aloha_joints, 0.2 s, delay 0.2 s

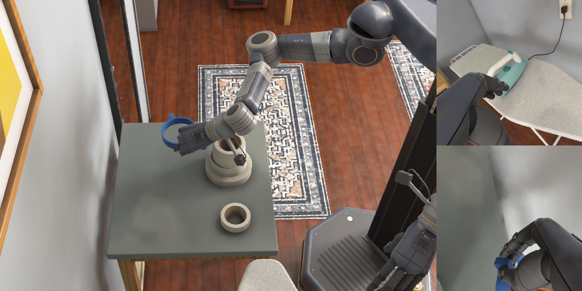R joints 49 71 -87 86 21 -86 36, 576 -366 129, -10 -56 -82, 98 -18 0, 8, tips 15 33 124, 22 56 126, 6 57 125, -10 43 56, -22 41 51. L joints 63 74 -54 116 52 -96 66, 497 277 313, 25 -23 -94, -87 -47 -11, 96, tips 15 12 123, 21 -106 124, 4 -106 125, -13 -107 122, -28 -104 102. Torso joints 617. Base. Camera 1090 533 1358, -37 -53 -76, -82 57 0
[1.101, 1.284, -0.943, 2.031, 0.914, -1.675, 1.154, 1.00, 0.015, 0.012, 0.123, 0.021, -0.106, 0.124, 0.004, -0.106, 0.125, -0.013, -0.107, 0.122, -0.028, -0.104, 0.102, 0.852, 1.231, -1.527, 1.505, 0.373, -1.507, 0.631, 0.08, 0.015, 0.033, 0.124, 0.022, 0.056, 0.126, 0.006, 0.057, 0.125, -0.010, 0.043, 0.056, -0.022, 0.041, 0.051, 0.617, 0.000, 0.000, 0.000]

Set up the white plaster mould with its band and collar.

[1.102, 1.283, -0.942, 2.032, 0.914, -1.676, 1.154, 1.00, 0.015, 0.012, 0.123, 0.021, -0.106, 0.124, 0.004, -0.106, 0.125, -0.013, -0.107, 0.122, -0.028, -0.104, 0.102, 0.872, 1.242, -1.518, 1.606, 0.384, -1.561, 0.623, 0.00, 0.019, 0.061, 0.113, 0.021, 0.041, 0.119, 0.005, 0.045, 0.119, -0.010, 0.043, 0.056, -0.021, 0.041, 0.051, 0.617, 0.000, 0.000, 0.000]
